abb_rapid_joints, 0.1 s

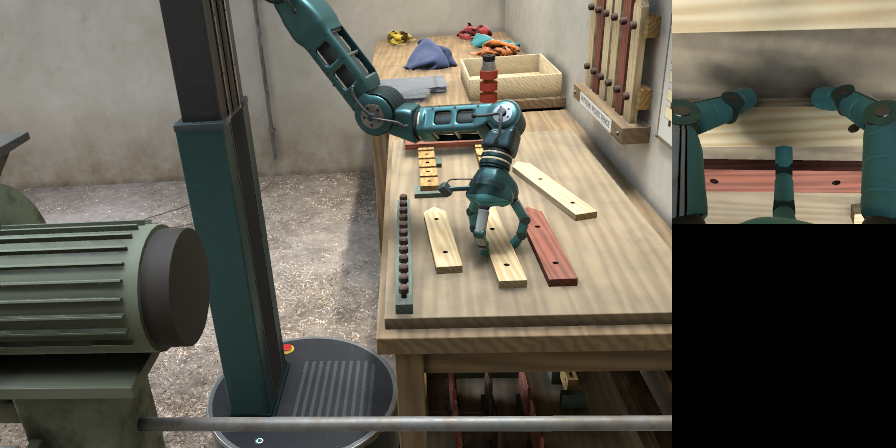R joints 20 29 66 -40 -99 -88, 483 -219 805, 0 0 -100, 45 89 0, 61, tips 0 -36 152, 31 18 152, -38 22 153. Torso joints 692. Base. Camera 347 -1400 1401, -13 90 -42, 99 11 -9
MoveAbsJ [19.7,29.3,65.9,-40.3,-98.6,-87.7], vmax, fine, tool0;
g_MoveTo 60.9;
Set_thumb [0.0,-36.2,151.7];
Set_index [31.5,18.2,151.6];
Set_middle [-37.9,21.9,152.5];
Set_torso [692.3];
Set_base [0.0,0.0,0.0];

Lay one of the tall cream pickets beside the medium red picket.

MoveAbsJ [19.3,29.9,71.9,-41.1,-104.2,-91.4], vmax, fine, tool0;
g_MoveTo 46.4;
Set_thumb [0.0,-31.5,150.5];
Set_index [23.5,16.2,149.6];
Set_middle [-24.7,14.8,149.5];
